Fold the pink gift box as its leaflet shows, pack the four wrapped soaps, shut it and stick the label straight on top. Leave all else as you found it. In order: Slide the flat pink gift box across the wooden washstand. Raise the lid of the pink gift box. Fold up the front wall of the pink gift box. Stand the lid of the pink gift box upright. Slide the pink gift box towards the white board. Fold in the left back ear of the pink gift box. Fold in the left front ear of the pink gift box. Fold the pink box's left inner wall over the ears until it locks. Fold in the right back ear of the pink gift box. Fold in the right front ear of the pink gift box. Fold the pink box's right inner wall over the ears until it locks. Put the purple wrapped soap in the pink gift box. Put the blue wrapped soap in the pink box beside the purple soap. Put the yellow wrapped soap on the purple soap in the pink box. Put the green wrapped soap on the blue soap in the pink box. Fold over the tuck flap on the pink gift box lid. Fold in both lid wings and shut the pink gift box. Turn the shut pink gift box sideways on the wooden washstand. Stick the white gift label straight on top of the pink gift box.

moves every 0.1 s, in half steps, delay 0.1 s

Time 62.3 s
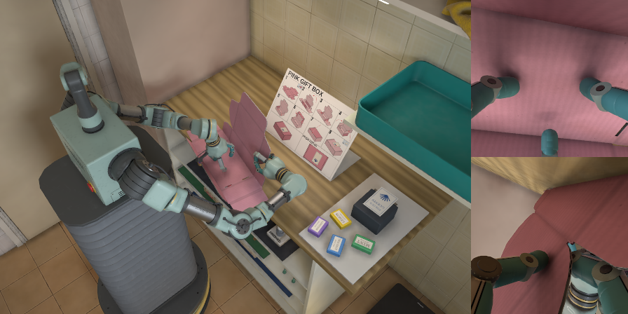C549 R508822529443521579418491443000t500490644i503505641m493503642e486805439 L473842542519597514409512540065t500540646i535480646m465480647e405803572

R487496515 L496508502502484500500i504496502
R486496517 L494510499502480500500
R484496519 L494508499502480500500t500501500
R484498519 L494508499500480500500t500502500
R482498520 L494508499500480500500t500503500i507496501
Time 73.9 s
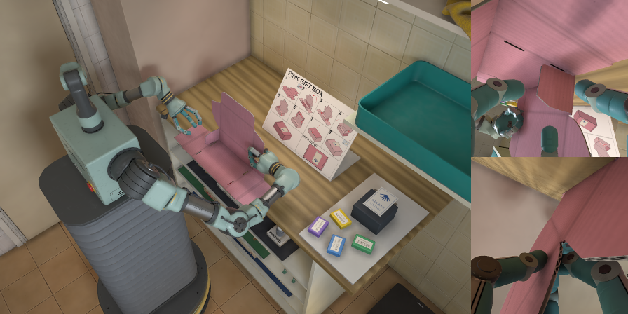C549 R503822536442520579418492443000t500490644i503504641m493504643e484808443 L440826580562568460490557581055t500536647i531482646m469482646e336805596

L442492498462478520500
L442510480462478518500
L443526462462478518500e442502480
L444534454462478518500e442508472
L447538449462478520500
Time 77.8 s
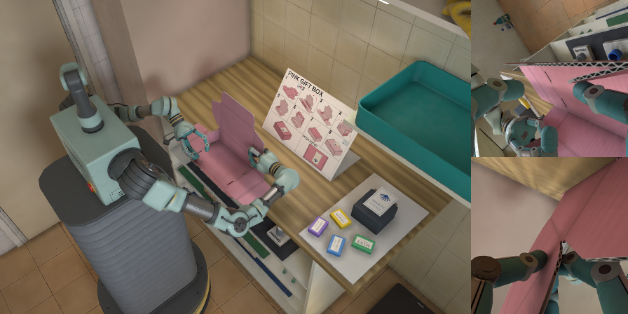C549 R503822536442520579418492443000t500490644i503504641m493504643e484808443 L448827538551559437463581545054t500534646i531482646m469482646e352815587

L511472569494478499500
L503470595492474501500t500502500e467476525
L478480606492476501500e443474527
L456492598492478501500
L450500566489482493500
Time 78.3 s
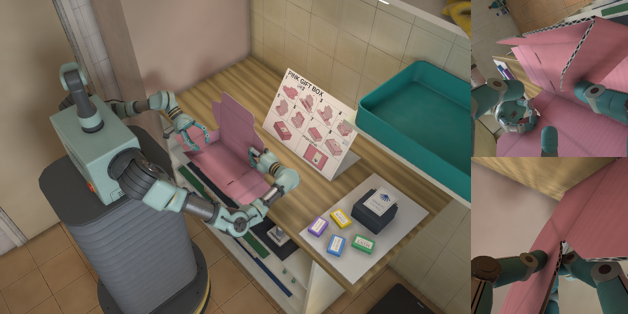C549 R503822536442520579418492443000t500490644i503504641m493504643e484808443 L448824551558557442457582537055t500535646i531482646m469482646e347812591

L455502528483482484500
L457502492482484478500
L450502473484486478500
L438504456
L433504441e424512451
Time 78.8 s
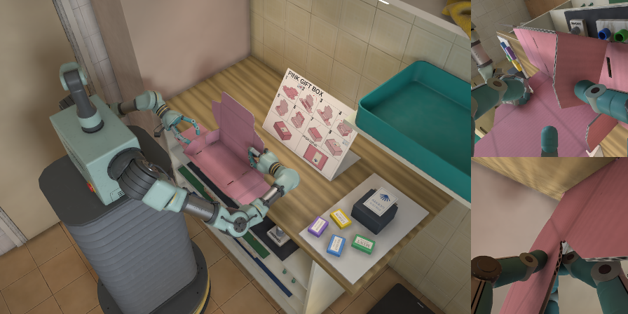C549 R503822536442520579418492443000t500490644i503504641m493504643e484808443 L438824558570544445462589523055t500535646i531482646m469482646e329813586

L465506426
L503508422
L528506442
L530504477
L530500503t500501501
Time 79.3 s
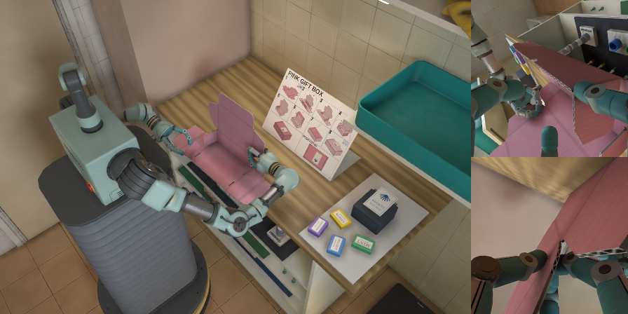C549 R502822536442520579418492443000t500490644i503504641m493504643e484808443 L432825545573541445464591521054t500535646i531482646m469482646e322818577

L529500517
L526498519
L519498516t500497500i497502500m503502500
Rm520489485 L493492505t500489500i490506500m510506500
L466488501t500488500e464490499
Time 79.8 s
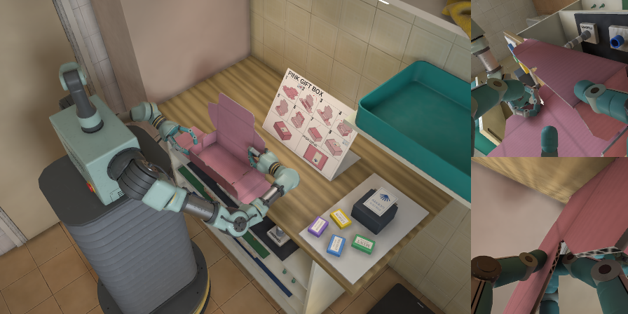C549 R502822537442520579418492443000t500489644i503504641m493504643e484808443 L438826547572542445464591521054t500535646i530483646m470483646e327819578

L436486518t500497499i497502499m503502499e433472506
L421490545t500490496i488507495m513507495e414454514
L415496568t500483493i478512489m522512489e409438524
L418502577500498498500t500478490i474515485m526515485e412438518
L427526573500490498500t500505504i506496505m493496505e417458490
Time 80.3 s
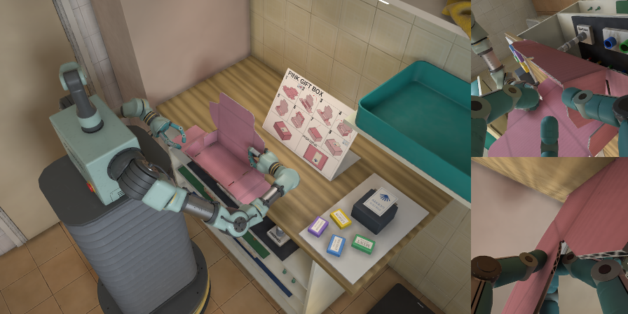C549 R502822537442520579418492443000t500489644i503504641m493504643e484808443 L426824552573541445464591521016t500518643i514492642m487492642e315812580

L436550564502480496500
L442572557504474496500t500512506
L447578553506470497500m494496502
L453572546506474499500
L462560537504478498500
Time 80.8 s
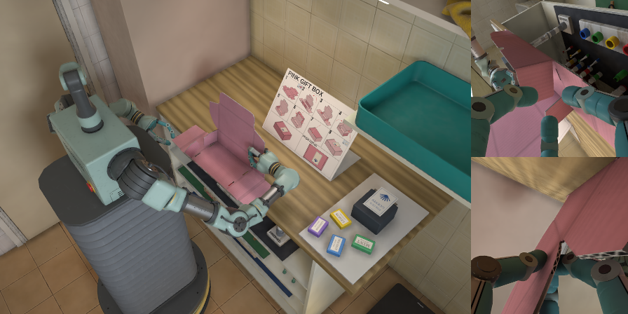C549 R502822537442520579418492443000t500489644i503504641m493504643e484808443 L412834567580541456464591518028t500523647i519489647m481489647e298807572

L476536522i501500500
hold
hold
hold
L500498498
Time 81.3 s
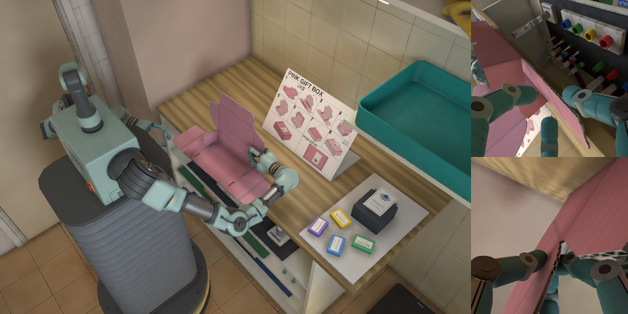C549 R502822537442520579418492443000t500489644i503504641m493504643e484808443 L407842572584541464463591516030t500523647i520489647m480489646e294809565

hold
L500498498
L502498498
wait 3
R492514495 L492502483500492500500
R491514493 L487510471500486500500
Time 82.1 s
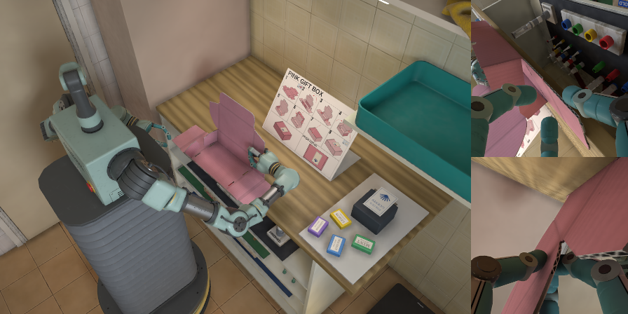C549 R502822537442520579418492443000t500489644i503504641m493504643e484808443 L407842572584541464463591516030t500523647i520489647m480489646e294809565

R489514491 L485524466500476498500
R487514489 L492536475500470496500e491534401
R487516491 L500550484500466496500e502542390
R489516491 L503556490500464496500e515544389
L505552494500468498500e517536403
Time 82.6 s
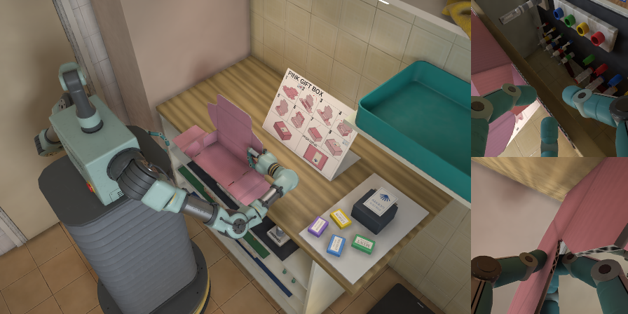C549 R501822535442520579418492443000t500489644i503503641m493504643e483809442 L406849568590539481462592509030t500523647i520489647m480489646e291813549

L504544496498474498500
L510524503498484498500
L517510512
L526498521
L533496529
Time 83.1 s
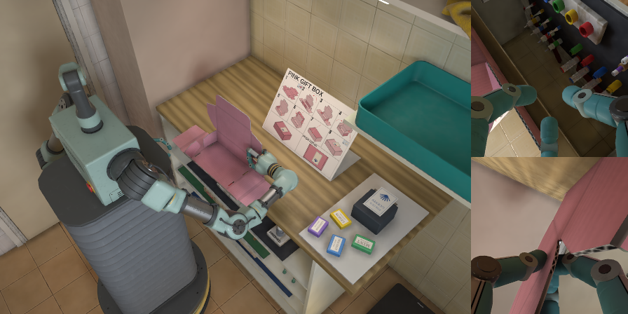C549 R501822535442519579418492443000t500490644i503503641m493504643e483809441 L408856569593537494463593502030t500523647i520489647m480489646e295819535

L535496531
L535496533
L532496527
L526494523
L515482513e513506513
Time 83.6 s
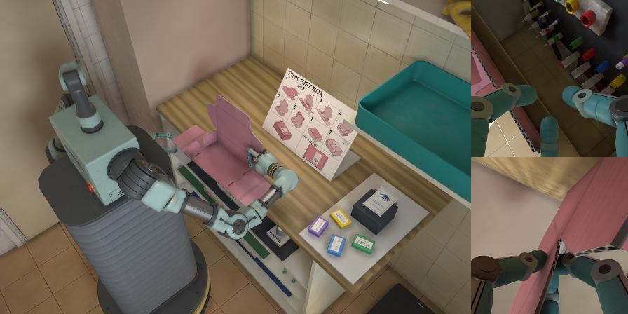C549 R501822535442519579418492443000t500490644i503503641m493504643e483809441 L415856575593537494463593502030t500523647i520489647m480489646e301822542

L505466511502502500500
L499456508502510502500
L497454510502522502500
L501452510500534502500
L505452513500540504500
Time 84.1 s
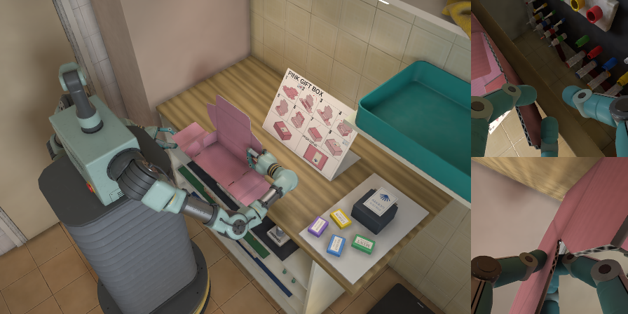C549 R501822535442519579418492443000t500490644i503503641m493504643e483809441 L416849577592538488462592506030t500523647i520489647m480489646e302821549

L509456513501538506500
L511462509501534506500
L511468507501530506500
L514470505503528506500m499499501
L514470503503530506500i500499500
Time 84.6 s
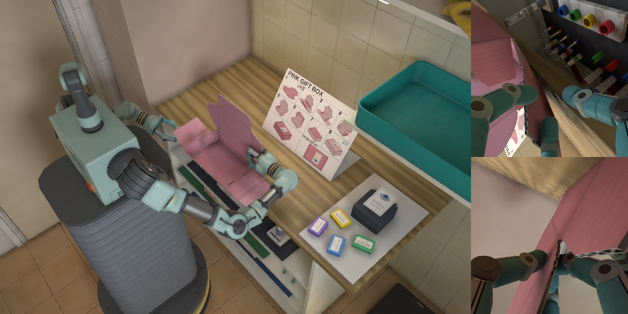C549 R501822535442520579418492443000t500490644i503503641m493504643e483809441 L418841579584542465461591516030t500523647i520489647m480489646e304813570

L516470502505530509500
L516470502505530509500m500499500
L516468502505530509500t500503500i502497500m497498500
L518468500505530509500m497497500
L522468500507530509500
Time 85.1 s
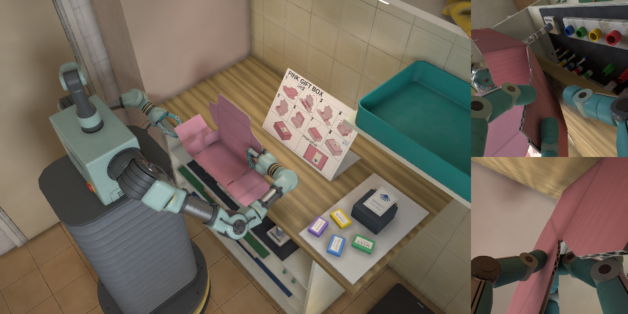C549 R501822535443520579418492443000t500490644i503503641m493504643e483809441 L421835580572548449461588528032t500524647i521488647m479489647e311807585

L526468500507528509500m497497500
L528468501509528509500t500503500i503499500m496496500
L533462489507522509500m496496500
L538456478509518509500t500503500i503499500m495496500
L544452464509510509500t500503500i503498500m494496500
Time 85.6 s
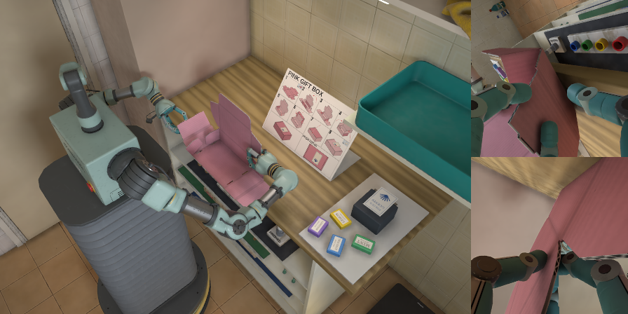C549 R501822535443520580418492443000t500490644i503503641m493504643e483809441 L426829579557555440462583540041t500528647i525486647m475485647e324802596

L546454458511506509500t500504500i503498500m494496500
L547460454513502509500t500505500i504497499m493495500e565496518
L549466454515500511500i504497499e571496515
L549472454517500514500t500505500i505495499m493495500
L546478456517500514500i505496500
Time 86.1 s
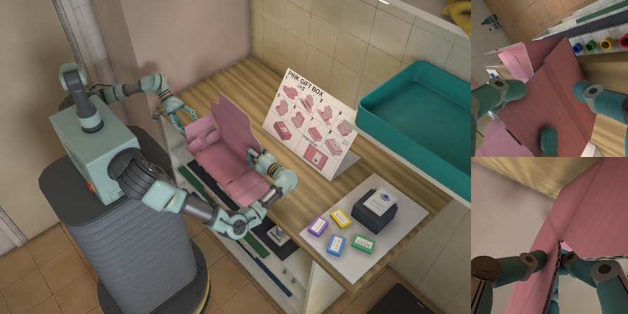C549 R501822535443520580418492443000t500490644i503503641m493504643e483809441 L436821571551565443457576549055t500534647i531483646m468481646e336799601

L533486469511500511500t500502500i503496500m497498500
Lm502502501
L505496494502500502500i500498500m504503501
Li498498500m504503500
Li498499500
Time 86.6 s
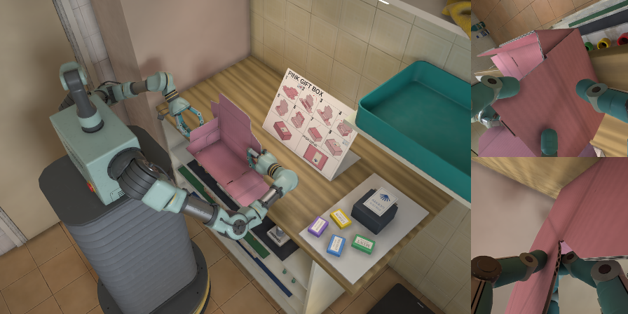C549 R501822535443520580418492443000t500490644i503503641m493504643e483809441 L441819566546571447453570553061t500537647i535480646m466480647e347798603

Lt500503500i500497500m499499500
L504498500502506502500m498499500
L506500501506510503500t500505500i502496500m496498500
L510500501508510505500m496498500
L510500497508506505500t500504500i503496500m496498500
L511500495507502507500t500504500i504497500m496498500
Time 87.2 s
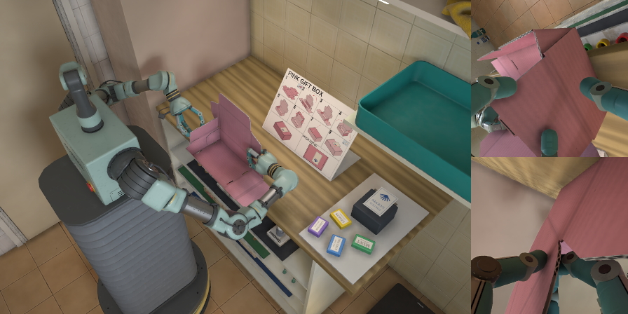C549 R501822535443520580418492443000t500490644i503503641m493504643e483809441 L442819566543573447455568557068t500542647i537477646m465480647e350796604

L511502495508500505500t500504500i504497501m496498500
L513502495510500505500t500504500i505497501m496497500
L511502495510500505500t500504500i505497500m496497500
L513502495509500507500t500505500i506497500m495497500
L511504495507500507500t500504500
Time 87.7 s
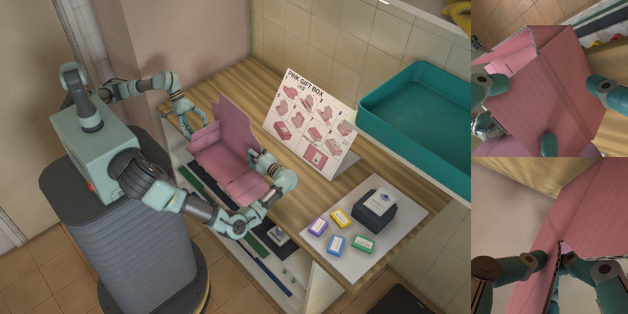C549 R501822535443520580418492443000t500490644i503503641m493504643e483809441 L444820566540578451453563561080t500547647i543474647m460477647e355795605

L508502497505506509500t500505500i506497500m493496500
L502502496503512510500t500504500i505498500m493495500
L501500494505512511500t500505500i505498500m490494500
L499502490505506509500t500504500i501500500m490493500
L499502488507502507500t500505500i501499500m488492500
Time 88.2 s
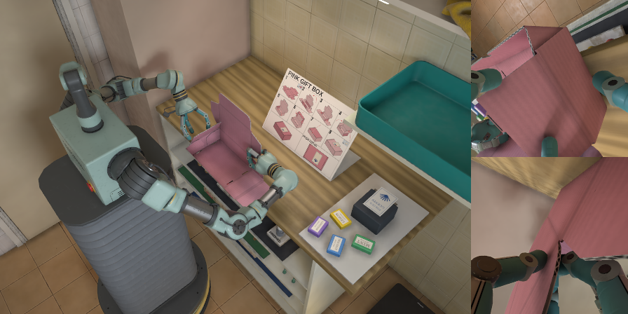C549 R501822535443520580418492443000t500490644i503503641m493504643e483809441 L445821566532582452452558566094t500554647i550471647m455474646e360792606

L499504486507500507500t500504500m489493500
L499504486507500507500t500505500i503498500m488492499
L499504486507500507500i503499500
L499504486507500507500t500505500i505498500m491494498
L499504488507500507500
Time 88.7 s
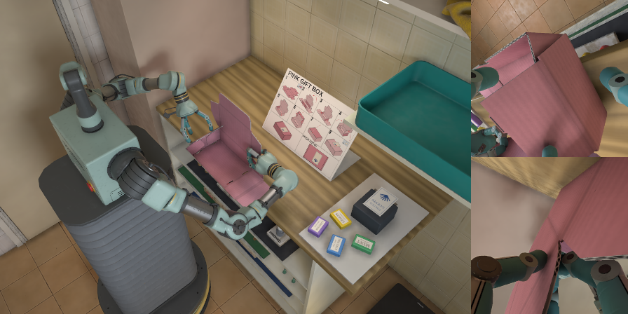C549 R501822535443520580418492443000t500490644i503503641m493504643e483809441 L445822564528585457449552569110t500561647i553469647m442467646e363791606

L497506488507500507500t500506500i505497500m494495499
L497506488509500507500
L497506488509500507500t500505500i505497500m495495500
L499506488507500507500m497497500
L499504492m499498500
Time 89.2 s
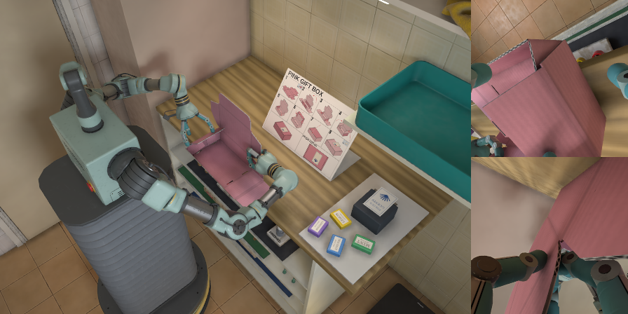C549 R501822535443520580418492443000t500490644i503503641m493504643e483809441 L444823562525589461447546571124t500568647i558466647m435463645e366789607

Lm502499501
Lm503500501
Lm505501501
Lm506502502
L498500498502500500500t500507500i505497500m501499502
L496504496506498497500t500508500i509494499m496497501
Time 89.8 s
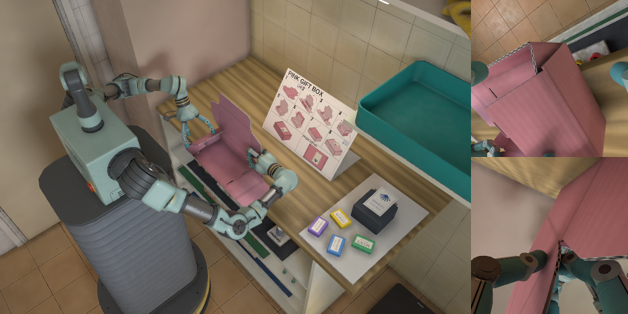C549 R501822535443520580418492443000t500490644i503503641m493504643e483809441 L444823561524590464446543572130t500571647i561465647m433461646e367789607

L495508493511498491500t500508500i508495500m496496501
L495512493513498487500t500505500m496497500
L494514495513500485500m497498500e479530488
L494516495511500485500
L494516495511500485500
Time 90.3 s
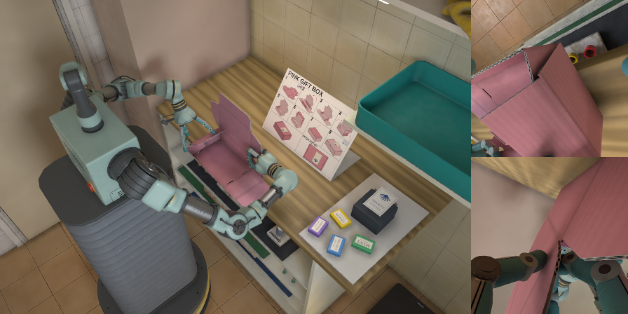C549 R501822535443520580418492443000t500490644i503503641m493504643e483809441 L443826561531590471448542574142t500581647i571459647m428458647e364792606

L496516498511500485500m501500500
L496514498511500485500
L498516498511502485500m503501500
L500514498511502485500t500496500i497502500m507504501
L504508498511500491500t500488500i490506500m514508502
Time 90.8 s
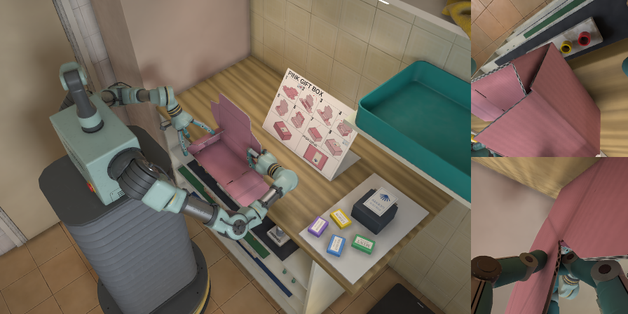C549 R501822535443520580418492443000t500490644i503503641m493504643e483809441 L443829561542588479453541578142t500581647i571459647m425457645e359798603

L504502500508500497500m514508502
L506498499508498501500t500491499i492505499m514507501
L506498501t500495499i503498499m513507501
L506498499506498505500t500495500m513507501
L506498499t500496500m513507501
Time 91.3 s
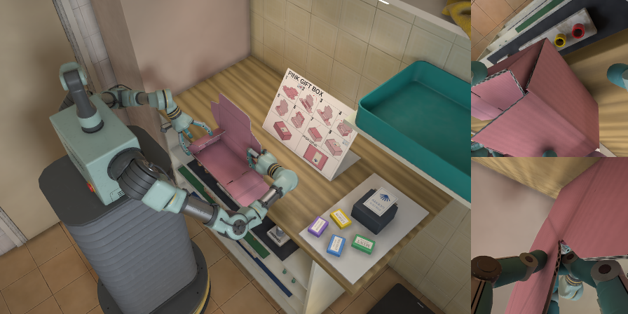C549 R501822535443519580418492443000t500490644i503503641m493504643e483809441 L444829561545588484454538580124t500566646i563464646m438465645e359800601

L508500497503500508500t500495500i502499500m513507501
L508500497503500508500t500494500m513507501
L508502497501500510500t500494500m513507501
L506504497501498512500t500495500m513507501
L507508495496498516500m513507501
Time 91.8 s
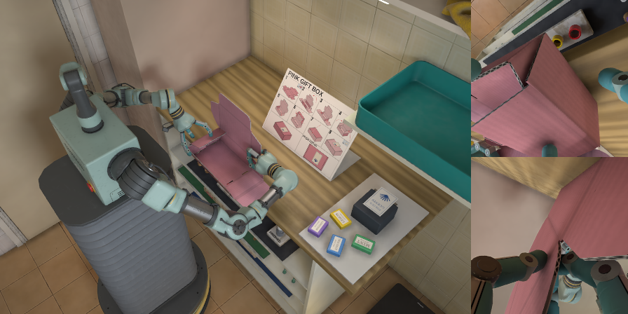C549 R501822535443520580418492443000t500490644i503503641m493504643e483809441 L446829561542590486452535580115t500558647i567462646m446469646e363798602

L507508495494498522500t500497500
L509508495489500529500t500497500m512507501
L509508495482500538500t500497500m512507501
L508508497478500542500t500497500m512507501
L508506497476502544500t500497500m512507501e558468500
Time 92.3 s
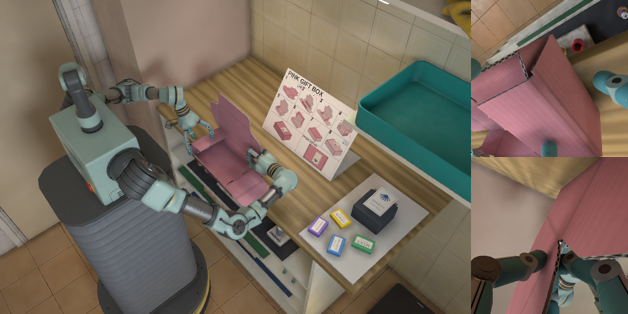C549 R501822535443520580418492443000t500490644i503503641m493504643e483809441 L447829560531593482447533578109t500554647i567462646m451472645e370794603

L508508497478502540500t500497500m512507502
L508508497481502534500m512508502
L507514495485502527500t500498500m511508502
L505518494490502521500t500498500
L504518496494502518500t500497500m504505502
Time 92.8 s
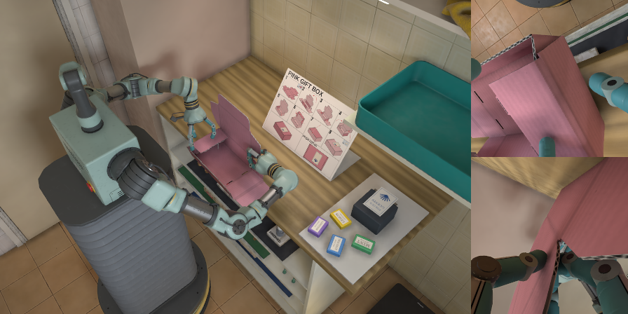C549 R501822535443520580418492443000t500490644i503503641m493504643e483809441 L449827561512594468440532573101t500550647i567462646m459473645e378788604

L504510498495502514500t500510500m503505501
L502508498497502514500m502506501
L504510500m502506501
L502514500505502509500
L502520500512502503500m502506501
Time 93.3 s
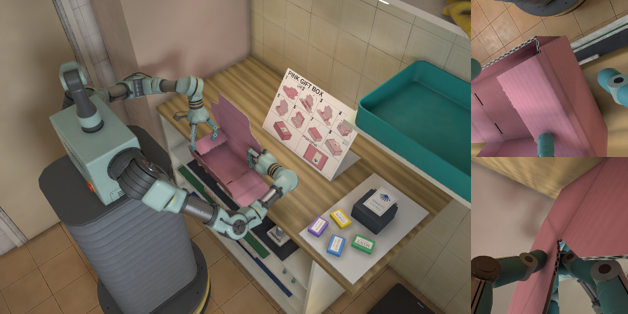C549 R501822535443520580418492443000t500490644i503503641m493504643e483809441 L451827560507594466439531573104t500559647i567462646m464474645e382786603

L498522500518502498500t500496500i496502501m500505501
L498526500520502496500t500488500i485509504m508511500
L498528502522500496500t500479499i473515504m517517496
L498530502522500496500t500476497i467519501m524521492
L494528501516500500500t500478495i471516496m525523491
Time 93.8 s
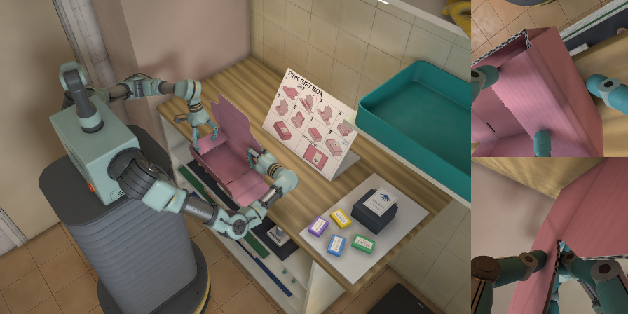C549 R501822535443520580418492443000t500490644i503503641m493504643e483809441 L452829561513597478441525577076t500543646i551471650m472475643e382787603

Li475514495m520520493
Lt500499500i482511497m505511500
Lt500507502i490507499m493504505
L497524512508498503500t500511503i497503500m486499508
Lt500512502i500502500m483498509
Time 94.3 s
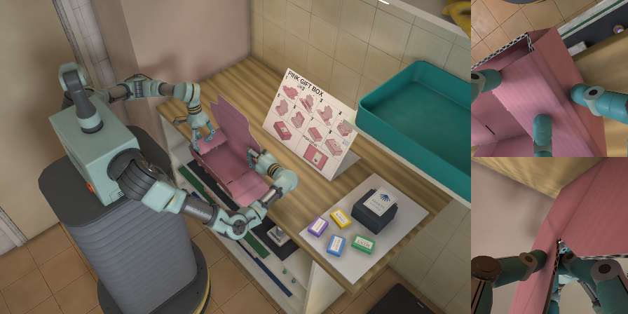C549 R501822535443519580418492443000t500489644i503503641m493504643e483809441 L452829560513597481442523578054t500533644i550470647m493488636e383787602

hold
Li498503501
L495518508502498500500i497504501m483498510
L491514509496500496500t500501501i493506501m479496510
L489506513489500491500t500501501i489509500m472492511
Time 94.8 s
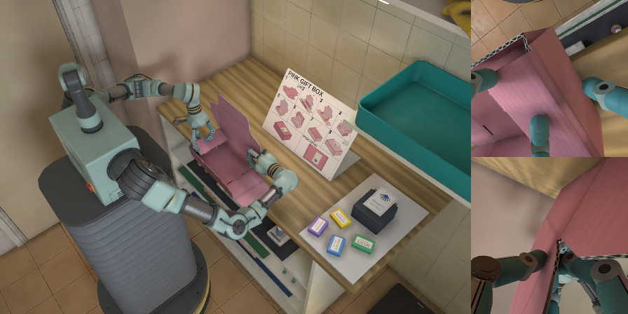C549 R501822535443519580418492443000t500490644i503503641m493504643e483809441 L452829561514597481442524578064t500543646i552468647m494485635e383787602

L484496517481500486500t500501501i487510500m470491511
L484488519474498481500i487510499m467491510e433532506
L484480519470498479500i487510498m469494506e429534503
L485474515468500477500i490508498m477497502
L483470514470500477500m485500501
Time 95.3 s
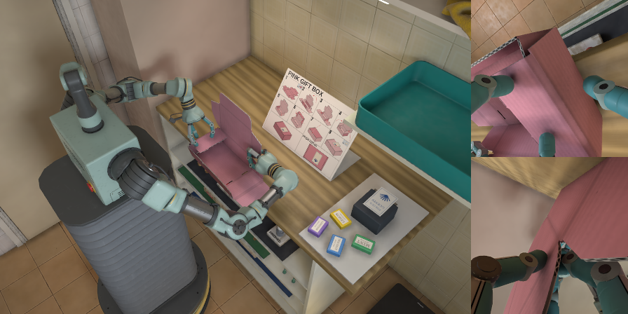C549 R501822535443520580418492443000t500490644i503503641m493504643e483809441 L449827563525590465445543572075t500544647i538478646m458474647e371792604

L485470513472500477500m502503500
L487474511476498480500i500501501m509504500
L491482505477500484500i504498501m512504499
L498494498481500486500i504497501m509503499
L505506492481500486500m507502499
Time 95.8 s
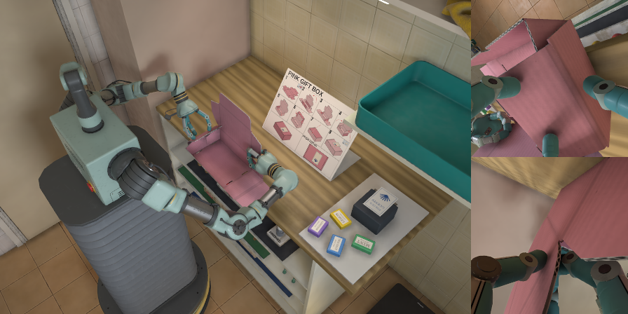C549 R501822535443520579418492443000t500490644i503503641m493504643e483809441 L447822565538577449453563562071t500544647i536480646m460478647e359797604

L509514487479500484500i502498500
L512518483477500484500m500499500
L510516483479500486500
L507512487485500493500t500503500i505498501m495497501
L501504492494504503500i504498501m494498501
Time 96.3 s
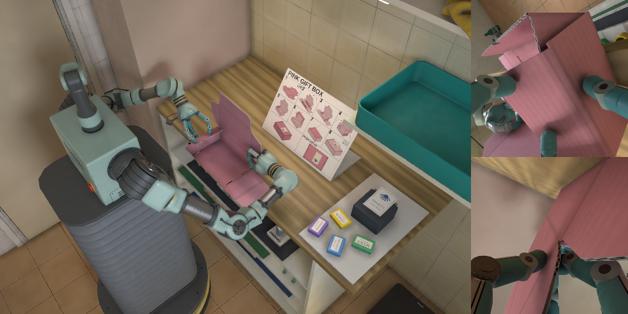C549 R501822535443520579418492443000t500490644i503503641m493504643e483809440 L449824562546564439461577551071t500544647i538478646m464478646e354804598

L496500496501504512500t500506500i505497500m491497500
L494500495509504515500m492497500
L494502495511502513500t500505500i504498500m491496500
L494502495513502509500m493497500
L494500495513500509500t500505500i504497500m492497500
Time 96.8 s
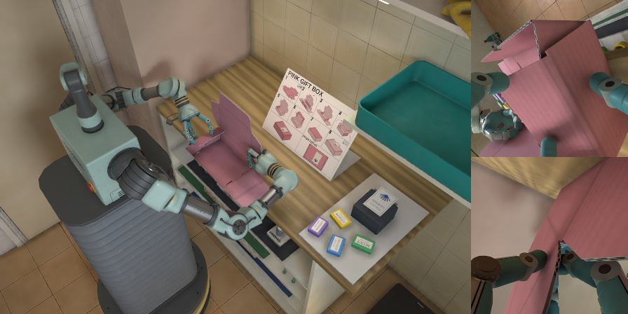C549 R501822535443520579418492443000t500490644i503503641m493504643e483809441 L448825561540568439457573554088t500551647i544475647m454473647e357803599

L492500497515500509500m493498500
L492500497515500509500t500505500i505497500m492498499
L492498497513500509500
L492498497513500509500t500505500i505497500m493498499
L492496497513500509500
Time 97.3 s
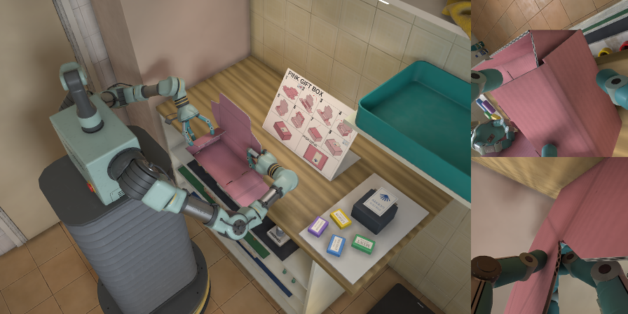C549 R501822535443520579418492443000t500490644i503503641m493504643e483809441 L447826561535577447453564561103t500557647i550471647m445468646e359799602

L492496497513502509500t500506500i505497500m495498500
L492496497513502509500m497499500e520488506
L492496497513500509500t500506499i505497499m496499500
L492496497513500509500
L492496497513500509500t500505500i505497500m497498501
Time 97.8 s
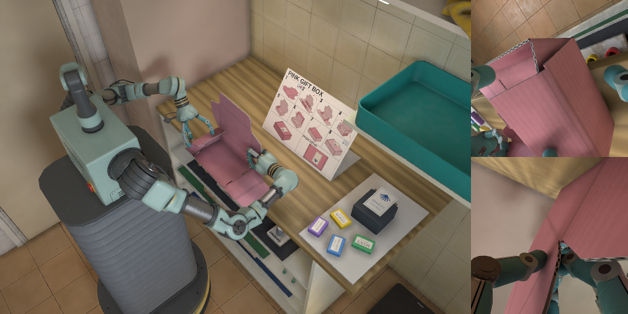C549 R501822535443520579418492443000t500490644i503503641m493504643e483809441 L445825561530584454449555567118t500565646i556467647m439465646e362796604

L492496499513502509500
L492496497513500509500t500505500i505498500m497498500
L492496497513500509500m498499500
L492496497511500509500t500502500i502499500
Lm500500501
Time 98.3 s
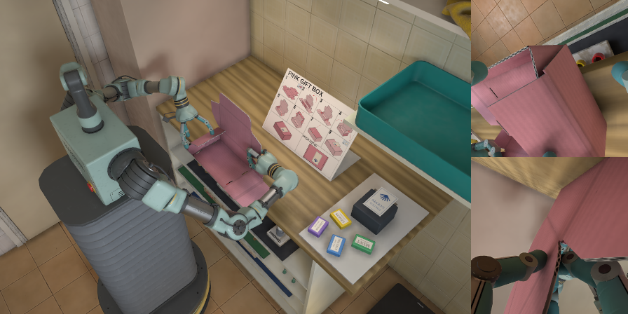C549 R501822535443520579418492443000t500490644i503503641m493504643e483809441 L443825561524590463446544571130t500572646i562464647m434462646e365792606

Lm502501501
Lm503502501
Lm505502501
Lm505503501
L498500498502500498500t500508500i507496500m497498501
L496504498505500494500
L492508495509498489500m495497501
